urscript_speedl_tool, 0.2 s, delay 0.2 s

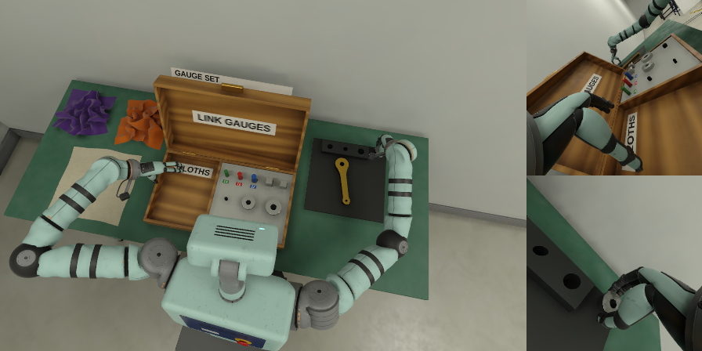R 442 1064 516, 0 100 0, 19 0 98, 33, tips 12 15 104, 19 60 105, 4 62 105. L -326 979 379, 24 97 9, -90 26 -36, 81, tips 13 10 103, 18 -89 104, 3 -90 105. Base. Camera 1107, 0 93 36, 100 0 0

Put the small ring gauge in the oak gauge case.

speedl(in_tool([0.079, -0.094, -0.076, 0.00, 0.00, 0.00]), a=5) # right
rq_move(199) # right
set_thumb([0.000, 0.010, -0.005]) # right
set_index([-0.005, -0.010, -0.005]) # right
set_middle([0.000, -0.005, 0.000]) # right
speedl(in_tool([0.000, 0.000, 0.000, 0.00, 0.00, 0.00]), a=5) # left
rq_move(0) # left
set_thumb([0.000, 0.000, 0.000]) # left
set_index([0.000, 0.000, 0.000]) # left
set_middle([0.000, 0.000, 0.000]) # left
set_base([0.000, 0.000, 0.00])
